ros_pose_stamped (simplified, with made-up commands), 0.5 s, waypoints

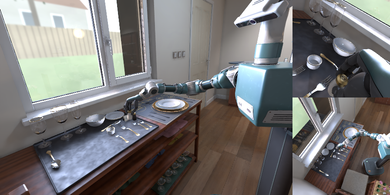R 687 -197 874, 27 24 -93, 96 -9 26, 20, tips 15 28 124, 21 62 126, 4 64 125, -13 56 121, -27 58 109. Base. Camera 391 605 1245, 20 -93 -31, -98 -19 -7
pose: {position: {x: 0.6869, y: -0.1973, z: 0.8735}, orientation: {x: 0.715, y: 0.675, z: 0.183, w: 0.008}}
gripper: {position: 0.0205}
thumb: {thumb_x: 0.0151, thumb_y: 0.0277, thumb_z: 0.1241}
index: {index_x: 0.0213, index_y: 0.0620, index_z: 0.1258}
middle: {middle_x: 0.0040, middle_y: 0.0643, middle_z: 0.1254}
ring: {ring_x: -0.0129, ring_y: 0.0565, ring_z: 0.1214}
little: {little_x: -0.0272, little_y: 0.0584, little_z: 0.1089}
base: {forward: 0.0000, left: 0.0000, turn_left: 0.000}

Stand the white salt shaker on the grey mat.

pose: {position: {x: 0.6859, y: -0.1972, z: 0.8741}, orientation: {x: 0.715, y: 0.675, z: 0.184, w: 0.008}}
gripper: {position: 0.0058}
thumb: {thumb_x: 0.0161, thumb_y: 0.0419, thumb_z: 0.1200}
index: {index_x: 0.0207, index_y: 0.0536, index_z: 0.1234}
middle: {middle_x: 0.0044, middle_y: 0.0591, middle_z: 0.1238}
ring: {ring_x: -0.0129, ring_y: 0.0564, ring_z: 0.1214}
little: {little_x: -0.0271, little_y: 0.0584, little_z: 0.1089}
base: {forward: 0.0399, left: -0.0278, turn_left: 0.083}
